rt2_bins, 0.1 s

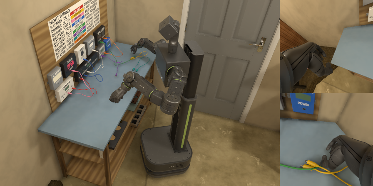R 196 -756 804, 35 13 -93, 31 -95 -2, 10, tips 14 23 91, 15 55 91, 5 36 63, -8 34 55, -18 33 50. L 471 239 1062, 5 -13 -99, -94 -35 0, 12, tips 14 -22 91, 14 -57 91, 5 -36 62, -8 -34 56, -18 -33 50. Base. Camera 583 1433 2120, -17 -75 -64, -98 19 3

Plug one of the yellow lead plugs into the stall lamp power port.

0 127 131 128 128 128 132 224 128 128 128 128 128 128 128 128 128 128 128 128 128 128 128 128 128 128 128 128 128 218 128 128 128 128 128 128 128 128 128 128 128 128 128 128 128 128 128 128
